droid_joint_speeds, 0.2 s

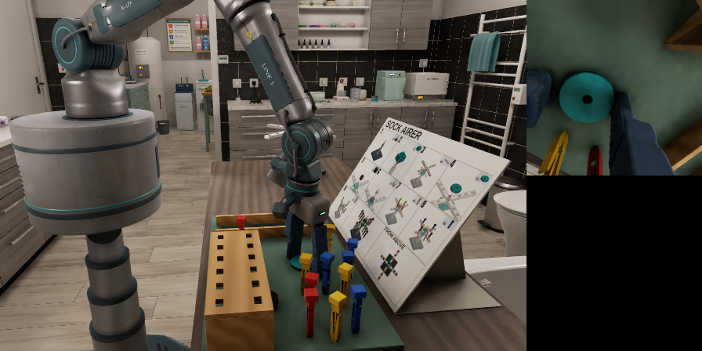R joints 58 65 85 4 35 -70, 348 -489 21, -1 10 -99, -13 99 11, 65. Torso joints 337. Base. Camera -20 -1060 413, 43 85 -31, 89 -46 -1

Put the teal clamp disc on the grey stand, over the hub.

[0.01, -0.02, 0.03, 0.04, -0.04, -0.05, 0.72, 0.000, 0.000, 0.000, 0.00]
